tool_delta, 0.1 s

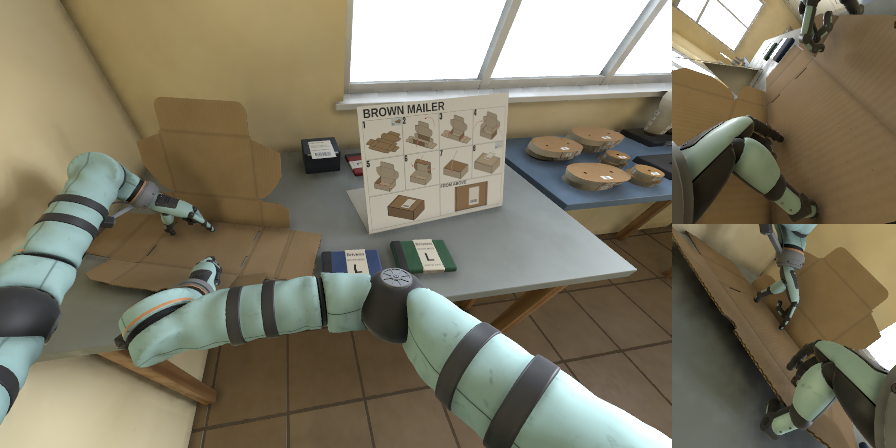R -242 443 258, -4 96 26, -15 -27 95, 29, tips 13 11 91, 13 68 91, 5 37 63. L -356 443 418, 1 100 9, -99 2 -16, 58, tips 11 10 102, 13 -84 105, 5 -37 62. Base. Head -3 30. Camera 455, 1 70 71, 100 -1 0

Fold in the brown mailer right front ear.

R500505496498500500497t500503500i500497500m501500499 L503502519499501500485t505495501i502510502m500501501 B500500500 E499500
